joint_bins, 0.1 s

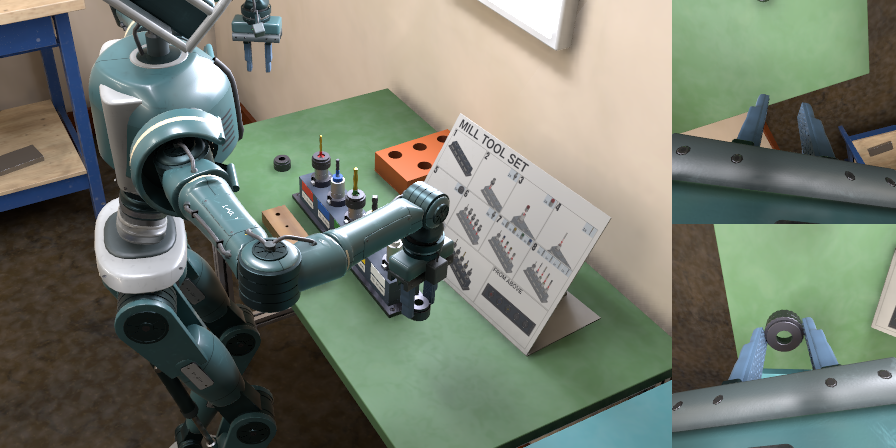R joints 99 77 -103 108 -90 86 -89, 408 -390 986, 0 -1 -100, 87 50 0, 41. L joints 114 109 -102 128 -90 103 -88, 258 449 1027, -1 0 -100, -95 30 1, 34. Torso joints 430. Base. Camera 35 -1441 2014, 17 77 -61, 98 -21 0

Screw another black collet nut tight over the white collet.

128 121 131 131 130 131 124 70 128 128 128 128 128 128 128 78 128 128 128 128
